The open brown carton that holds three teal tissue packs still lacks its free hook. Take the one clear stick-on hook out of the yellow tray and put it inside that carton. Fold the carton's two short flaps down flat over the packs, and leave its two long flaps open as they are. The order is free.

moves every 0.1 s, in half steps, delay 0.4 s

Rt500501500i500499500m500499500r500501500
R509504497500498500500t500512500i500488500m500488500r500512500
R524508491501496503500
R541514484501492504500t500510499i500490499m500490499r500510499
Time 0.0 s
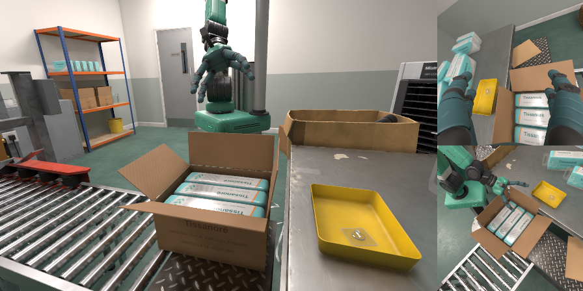C518 R501506394507558419409537519126t518426647i518574647m482574647r482426647e499420502

R555520480502488507500t500506499i500490499m500490499r500510499
R564524477501486509500t500506500i500489500m500489500r500511500
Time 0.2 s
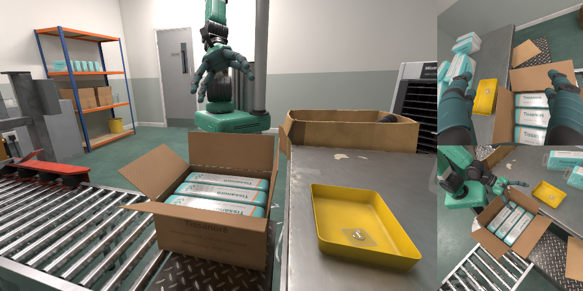C518 R501506394507558419409537519126t518427647i518573647m482573647r482427647e499420502

R569526474503486509500t500506500i500488500m500488500r500512500
R572528473503488511500t500506500i500488500m500488500r500512500
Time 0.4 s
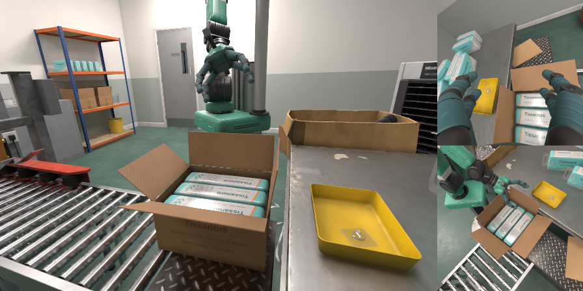C518 R504507393507558419409536518109t518437647i518562647m482562647r482438647e499421501

R574532474503488511500t500507500i500488500m500488500r500512500
R574532474503488511500t500508500i500488500m500488500r500512500
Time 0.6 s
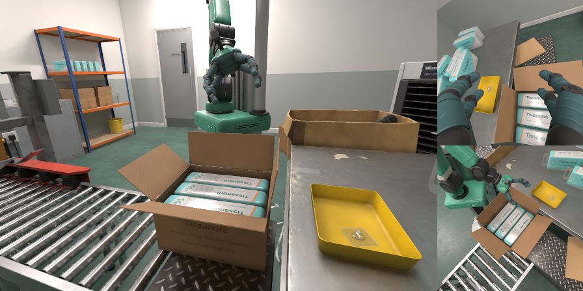C518 R511510390510559420407533513097t518442646i518555646m482555646r482445646e501421495

R571532475504488512500t500509500i500489500m500489500r500511500
R569534474504490512500t500509500i500495500m500495500r500505500
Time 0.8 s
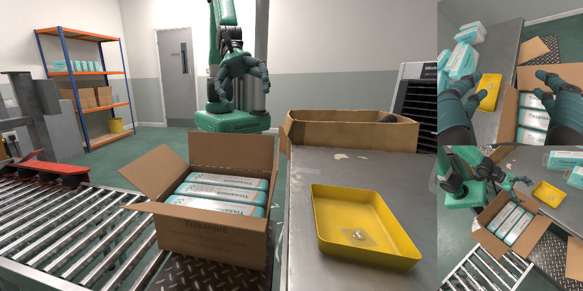C518 R517512388511560421405531510088t518445646i518550647m482550647r482450647e502422493

R571538475504490512500t500509500i500496500m500496500r500504500
R569538474504490512500i500499500m500499500r500501500
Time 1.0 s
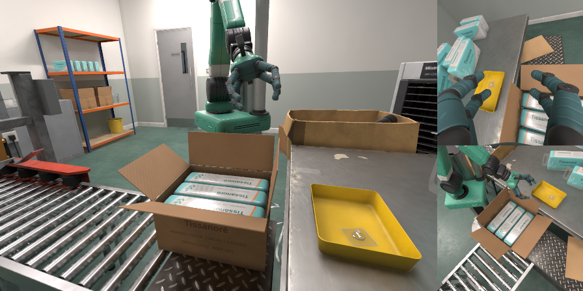C518 R526516385512562422403526506074t518451646i518541647m482541647r482459647e506424485

R567538476504492512500t500506499i500488498m500488498r500512498
R567540476506492513500t500505500i500499500m500499500r500501500
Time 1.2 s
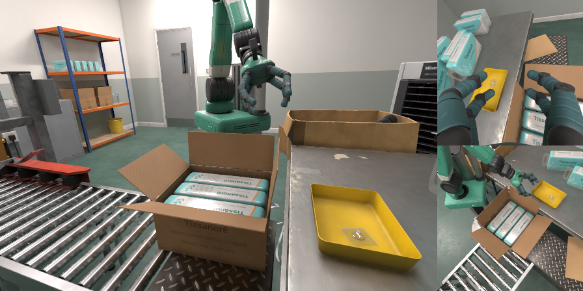C518 R531518383512563423403522503065t518455646i518536647m482536647r482464647e507424482

R567544476506494513500t500506500i500492499m500492499r500508499
R565546475507494511500t500502501i500504501m500504501r500496501
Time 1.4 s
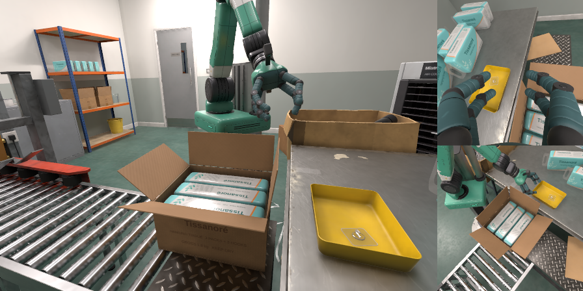C518 R540524379512565425401517500057t518462646i518535647m482535647r482465647e513428475

R562550476507494511500
R560552478510494509500
